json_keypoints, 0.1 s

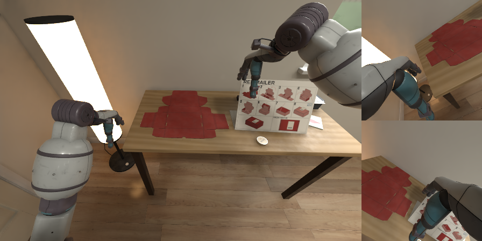R 751 -281 1120, 1 0 -100, 100 1 1, 119, tips 21 -14 152, 30 130 154, 6 130 155. L 670 317 906, 0 0 -100, -100 0 0, 119, tips 21 14 152, 30 -130 154, 6 -130 154. Base. Head 0 43. Camera 214 0 1412, 73 0 -68, 0 -100 0
{"right": {"points": [750.5, -281.4, 1239.8, 681.8, -281.4, 1119.3, 820.8, -280.4, 1120.2], "thumb": [21.3, -13.6, 151.9], "index": [29.9, 129.6, 153.6], "middle": [5.8, 130.3, 154.5]}, "left": {"points": [669.9, 316.6, 1025.7, 600.3, 316.6, 905.7, 739.3, 316.6, 905.6], "thumb": [21.4, 13.5, 151.9], "index": [30.0, -129.6, 153.6], "middle": [5.8, -130.1, 154.5]}, "base": [0.0, 0.0, 0.000], "head": [0.000, 0.751]}

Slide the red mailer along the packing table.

{"right": {"points": [750.7, -281.5, 1239.5, 681.9, -281.5, 1119.1, 820.9, -280.6, 1119.9], "thumb": [21.2, -13.5, 151.9]}, "left": {"points": [672.9, 313.6, 1026.7, 603.3, 314.2, 906.7, 742.3, 313.0, 906.6]}, "head": [0.001, 0.752]}
